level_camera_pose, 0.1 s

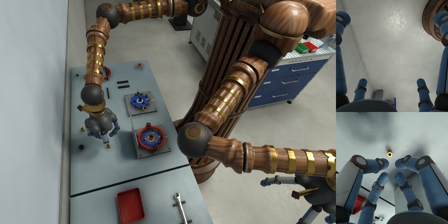R -232 800 496, 1 100 1, 95 -1 32, 26, tips 0 -23 179, 22 0 179, 0 22 179, -23 0 179. L 510 654 177, 0 100 0, -85 0 52, 195, tips 0 110 179, 110 0 179, 0 -110 179, -110 0 179. Base. Camera 1763, 7 77 64, 100 -9 0
R442700374501600501595499532026t500500500i500500500m500500500r500500500 L627663294500600500415500552195t500500500i500500500m500500500r500500500 B500500500

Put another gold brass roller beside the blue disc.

R441705373500600500595500532026i499499500m499500500
